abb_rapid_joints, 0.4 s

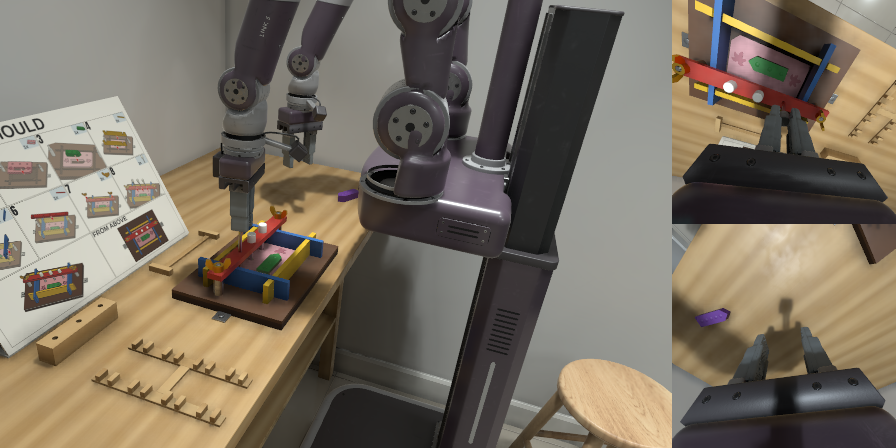R joints -10 9 36 110 0 25 41, 361 -135 120, -1 0 -100, 51 86 0, 47. L joints 8 2 38 121 -1 18 3, 314 227 121, 0 0 -100, -19 98 0, 14. Torso joints 690. Base. Camera -48 911 494, 25 -87 -43, -94 -32 9
T_ROB_R: MoveAbsJ [-10.1,9.2,36.3,110.2,0.1,24.6,40.7], vmax, fine, tool0;
T_ROB_R: g_MoveTo 46.9;
T_ROB_L: MoveAbsJ [8.3,2.3,37.8,121.2,-0.7,18.5,3.1], vmax, fine, tool0;
T_ROB_L: g_MoveTo 14.1;
Set_torso [689.6];
Set_base [0.0,0.0,0.0];

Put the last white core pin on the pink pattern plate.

T_ROB_R: MoveAbsJ [-10.1,9.2,36.3,110.2,0.1,24.7,40.7], vmax, fine, tool0;
T_ROB_L: MoveAbsJ [8.3,2.9,37.9,121.1,-0.7,17.7,3.1], vmax, fine, tool0;
T_ROB_L: g_MoveTo 0.1;
Set_base [0.1,-0.1,0.0];
